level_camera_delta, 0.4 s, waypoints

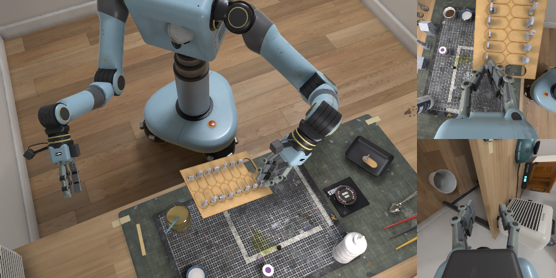R -421 983 402, 15 59 -79, 12 -81 -58, 52. L 136 886 392, -54 76 -36, -47 8 88, 5. Camera 1788, -1 86 51, 100 2 0

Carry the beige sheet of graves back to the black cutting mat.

R500500500500500500500 L595569501513507481495
